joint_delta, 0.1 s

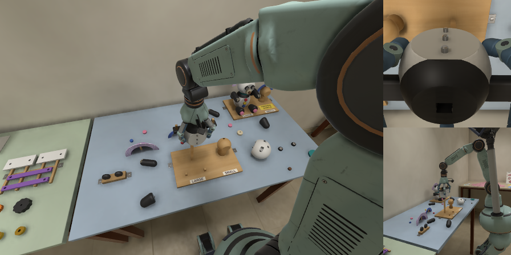R joints -15 6 111 -4 56 -42, 394 99 221, 1 -2 -100, 52 86 -1, 90, tips 0 -55 147, 45 25 147, -45 25 147. Torso joints 273. Base. Head -13 50. Camera 47 193 678, 62 -15 -77, -23 -97 0

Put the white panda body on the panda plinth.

R483511508501480501485t500520498i473486494m528484493 B500500500
